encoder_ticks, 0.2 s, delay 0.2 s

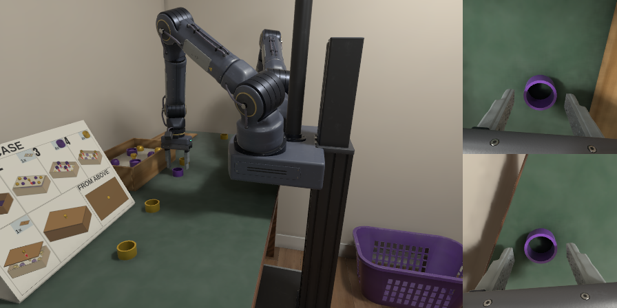R joints 71 40 -1 88 -12 33 -92, 209 -641 41, 0 -1 -100, -50 87 0, 67. L joints -26 64 -1 101 -37 29 -28, 407 -6 40, 0 0 -100, 100 2 0, 64. Torso joints 584. Base. Camera -73 1022 464, 23 -92 -32, -97 -25 2
2856,2507,2042,3045,1916,2424,996,67,1749,2782,2031,3199,1626,2373,1725,64,584,0,0,2048

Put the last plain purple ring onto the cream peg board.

2857,2524,2041,3039,1915,2412,997,67,1749,2799,2024,3193,1621,2359,1729,64,584,0,0,2048
